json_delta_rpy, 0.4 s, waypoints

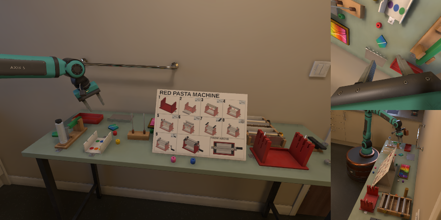R 437 -564 991, 20 -32 -93, -23 90 -36, 58. Base. Camera -455 -662 1343, 87 -28 -41, -29 -96 3

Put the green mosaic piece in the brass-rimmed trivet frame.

{"arm": {"position": {"x": 5.2, "y": 115.9, "z": -9.0}, "rotation": {"roll": 2.1, "pitch": 9.4, "yaw": 32.3}}, "base": {"forward": 0.1, "left": -0.1, "turn_left": 0.0}}
